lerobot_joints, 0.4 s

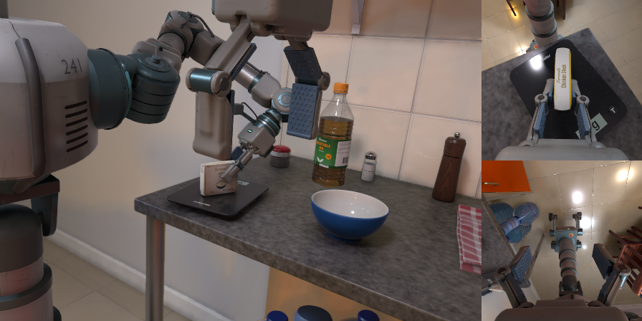R joints 125 9 -92 81 119 -97 73, 451 36 275, 0 0 -100, 0 -100 0, 96. L joints 67 137 -92 123 131 -91 -136, 45 454 65, -24 -66 -72, -93 37 -3, 23. Torso joints 309. Base. Camera 623 -197 344, -61 74 -27, 76 65 7
{"right_j1.pos": 124.7, "right_j2.pos": 9.4, "right_j3.pos": -92.2, "right_j4.pos": 81.0, "right_j5.pos": 119.5, "right_j6.pos": -97.2, "right_j7.pos": 72.9, "right_grip.pos": 100, "left_j1.pos": 66.8, "left_j2.pos": 136.8, "left_j3.pos": -91.7, "left_j4.pos": 123.3, "left_j5.pos": 130.7, "left_j6.pos": -90.9, "left_j7.pos": -136.2, "left_grip.pos": 24, "t1.pos": 309.0, "forward.pos": 0.0, "left.pos": 0.0, "turn_left.pos": 0.0}

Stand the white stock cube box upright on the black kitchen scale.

{"right_j1.pos": 124.8, "right_j2.pos": 9.4, "right_j3.pos": -92.2, "right_j4.pos": 81.0, "right_j5.pos": 119.5, "right_j6.pos": -97.2, "right_j7.pos": 72.9, "right_grip.pos": 100, "left_j1.pos": 66.8, "left_j2.pos": 136.6, "left_j3.pos": -92.0, "left_j4.pos": 123.3, "left_j5.pos": 130.6, "left_j6.pos": -90.6, "left_j7.pos": -136.2, "left_grip.pos": 22, "t1.pos": 309.0, "forward.pos": 0.0, "left.pos": 0.2, "turn_left.pos": 0.0}
